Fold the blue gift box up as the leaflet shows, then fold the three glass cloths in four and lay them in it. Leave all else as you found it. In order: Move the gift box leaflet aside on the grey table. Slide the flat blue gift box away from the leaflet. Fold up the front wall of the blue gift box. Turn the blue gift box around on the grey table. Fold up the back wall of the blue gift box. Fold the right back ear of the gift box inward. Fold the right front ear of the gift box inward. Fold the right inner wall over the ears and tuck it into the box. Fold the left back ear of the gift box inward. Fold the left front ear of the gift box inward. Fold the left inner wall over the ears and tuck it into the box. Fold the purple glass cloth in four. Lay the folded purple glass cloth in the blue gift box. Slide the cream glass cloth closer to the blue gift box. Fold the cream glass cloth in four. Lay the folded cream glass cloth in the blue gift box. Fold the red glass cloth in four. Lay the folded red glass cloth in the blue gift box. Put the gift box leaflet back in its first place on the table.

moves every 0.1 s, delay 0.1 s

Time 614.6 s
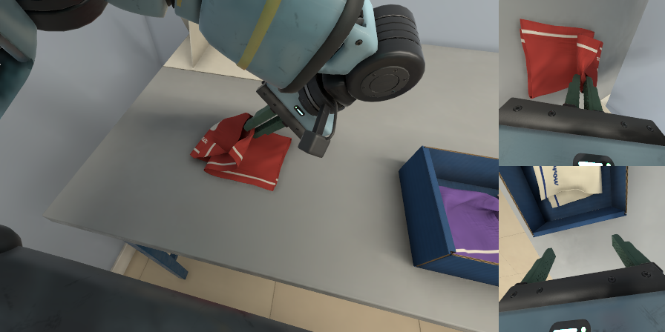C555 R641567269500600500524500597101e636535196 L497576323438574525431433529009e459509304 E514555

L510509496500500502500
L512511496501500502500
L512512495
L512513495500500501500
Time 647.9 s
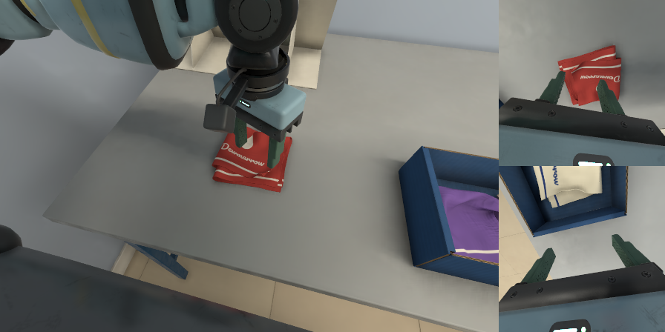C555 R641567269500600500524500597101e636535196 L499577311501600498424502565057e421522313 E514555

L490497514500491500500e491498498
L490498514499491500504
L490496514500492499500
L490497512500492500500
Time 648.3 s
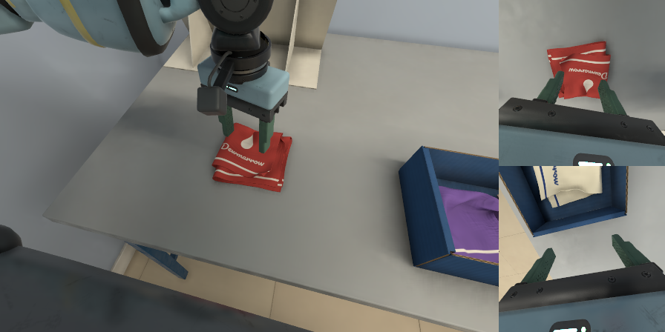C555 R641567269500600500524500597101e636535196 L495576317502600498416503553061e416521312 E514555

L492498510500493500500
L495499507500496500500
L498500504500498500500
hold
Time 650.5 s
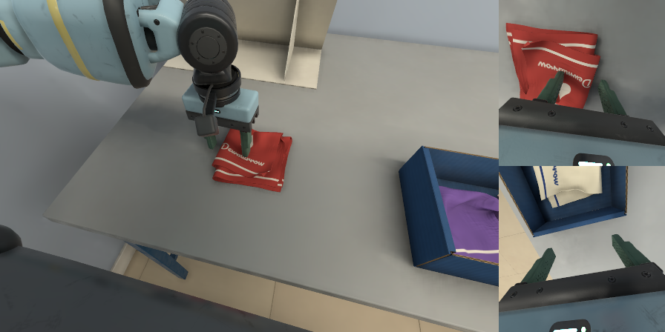C555 R641567269500600500524500597101e636535196 L486591323503600498406504533061e409529312 E514555

L500503500
L501504500
L501504500
L500504500
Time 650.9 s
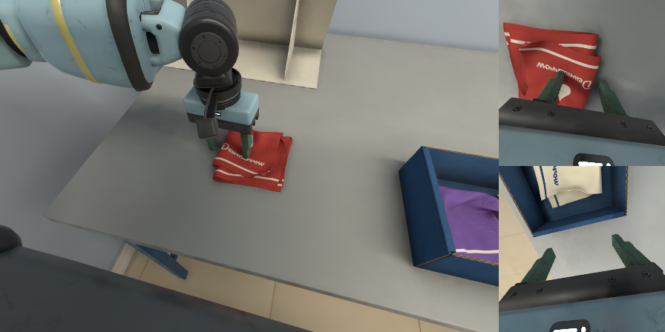C555 R641567269500600500524500597101e636535196 L487593323503600498406504533061e409530312 E514555

L500505499
L502505499
L503504499499500500495
L504504498
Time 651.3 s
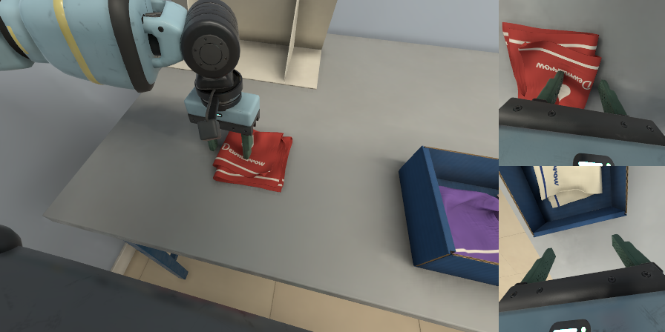C555 R641567269500600500524500597101e636535196 L487593323503600499406503533061e409530312 E514555

L505503498500500499489
L504503498
L503503498499500500495
L503503498
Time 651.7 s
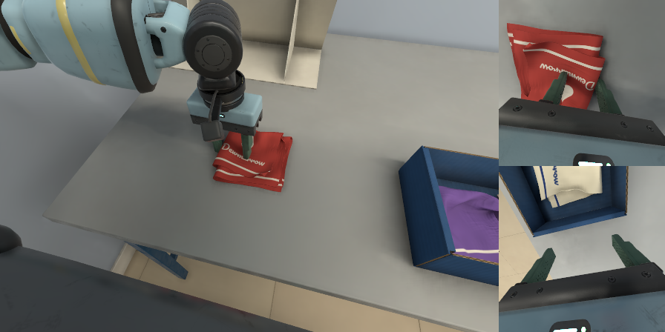C555 R641567269500600500524500597101e636535196 L488593323504600499406504533046e410530312 E514555

L503504499500500500493
L503504499
L503504499500500501495
L503503498
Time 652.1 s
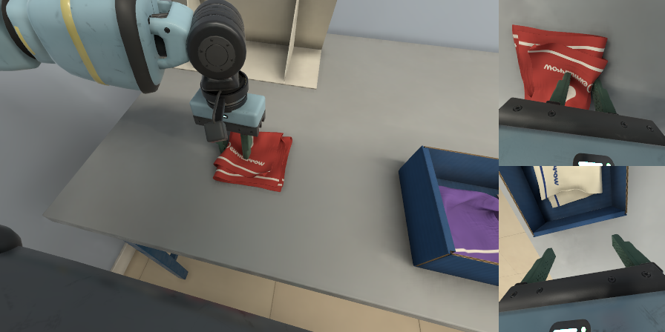C555 R641567269500600500524500597101e636535196 L490593322504600498406505533034e411530313 E514555

L503504498500500501494
L503504499
L502504499500501500495
L503504499
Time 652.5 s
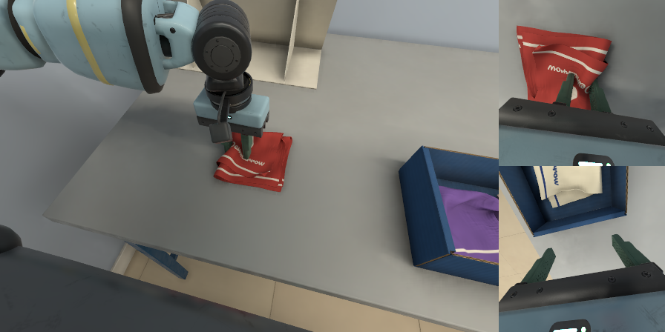C555 R641567269500600500524500597101e636535196 L491593322504600499406504533022e413530313 E514555

L503504499499500501494
L503504498
L502504499500500501495
L503504498500500500500
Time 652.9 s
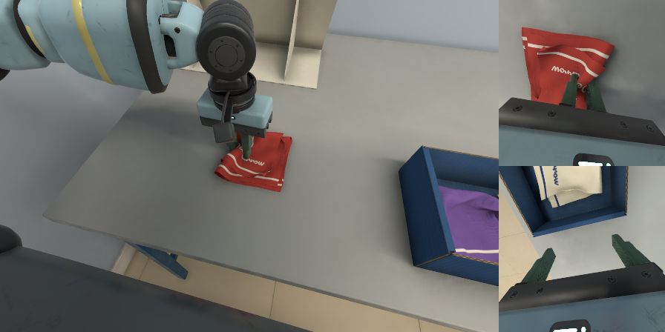C555 R641567269500600500524500597101e636535196 L492593321504600498406504533013e414530313 E514555

L503504498500500500495
L503504499
L502504499500500500494
L501504499500500500494
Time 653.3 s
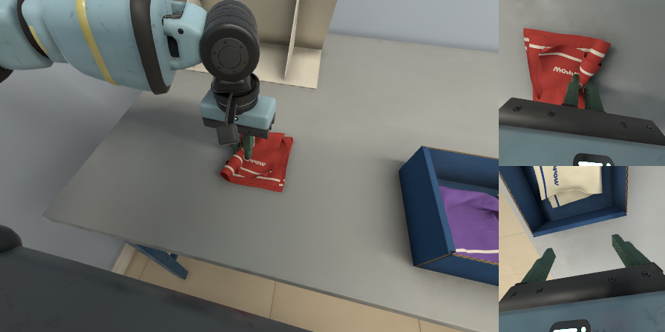C555 R641567269500600500524500597101e636535196 L493593321504600499406504533010e415530313 E514555

L501504499499500501495
hold
L500504500500500500500
hold
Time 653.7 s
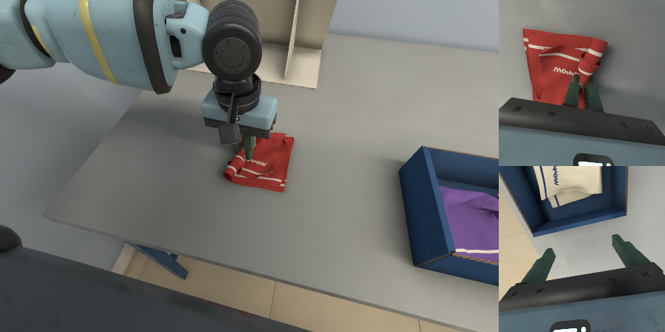C555 R641567269500600500524500597101e636535196 L494593321504600498406504533010e415530313 E514555

hold
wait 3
L501498500
L501494499500500502500
L502488498
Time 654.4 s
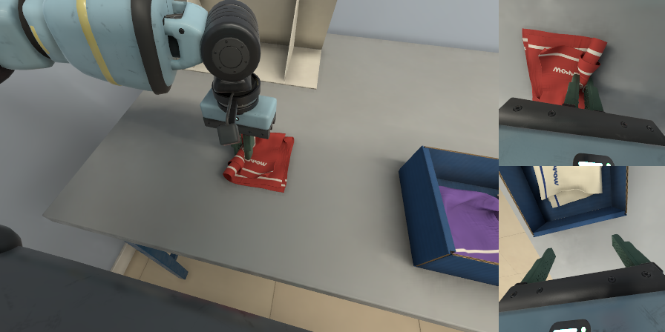C555 R641567269500600500524500597101e636535196 L494592321504600498406504533010e415530313 E514555

L503483498501500502500
L503480499
L504480498500500502500
L505481498
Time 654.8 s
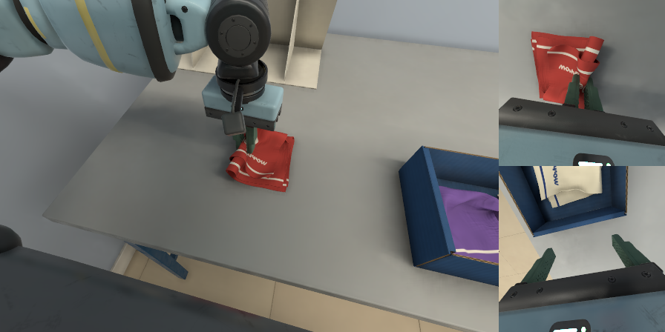C555 R641567269500600500524500597101e636535196 L495585320501600499406501533010e417526313 E514555

L505482498500499501500
L505481498
L506481497e506487498
L505481497500499500500
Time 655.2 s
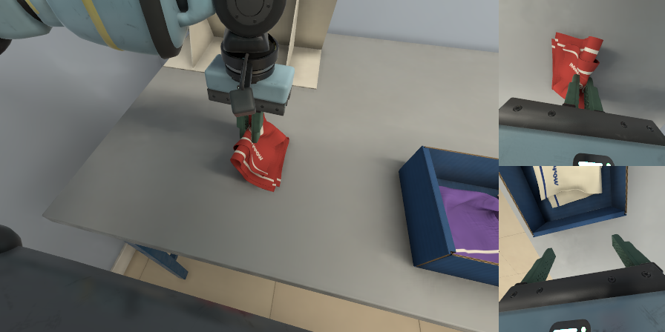C555 R641567269500600500524500597101e636535196 L497577319500600499405500532010e420522313 E514555

L505481498
L504481498500499500500
L502481499
L501485499500499500500
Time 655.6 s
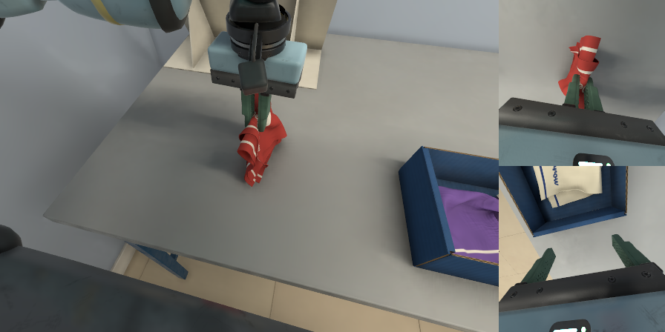C555 R641567269500600500524500597101e636535196 L499569318499600500405500531010e423517312 E514555

L500490499
L500495500
hold
L500500500
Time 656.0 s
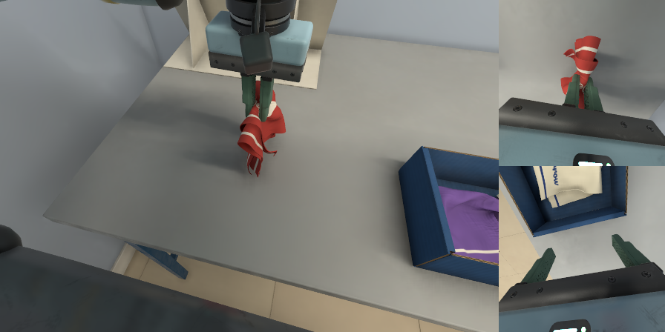C555 R641567269500600500524500597101e636535196 L500564318500600500405500530010e423515311 E514555

hold
hold
hold
hold
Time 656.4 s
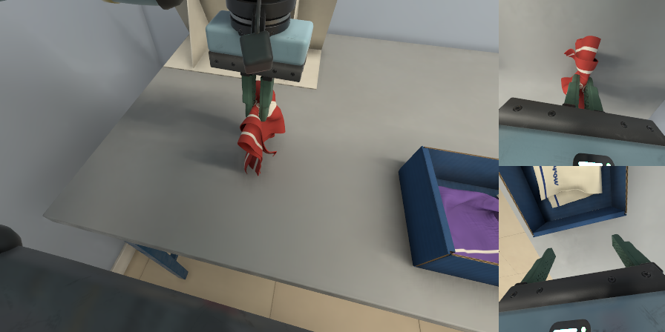C555 R641567269500600500524500597101e636535196 L500564318499600500405500530010e423515311 E514555

hold
hold
hold
hold
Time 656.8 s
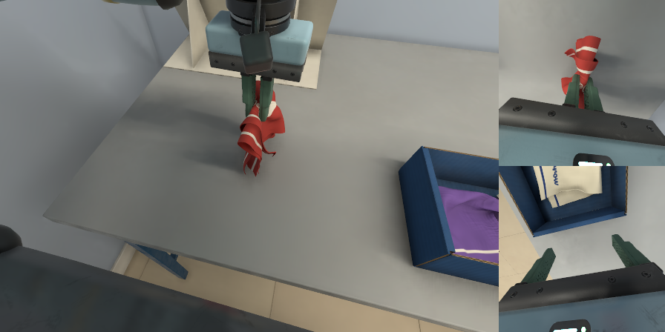C555 R641567269500600500524500597101e636535196 L500564318500600500405500530010e423515311 E514555

hold
hold
hold
hold
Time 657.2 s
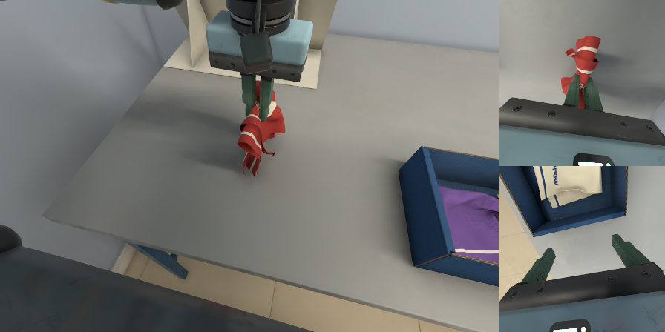C555 R641567269500600500524500597101e636535196 L500564318500600500405500530010e423515311 E514555

hold
R500503500 L497494500500499500500
R500505500 L493487500
R500508499 L489480500500499500500
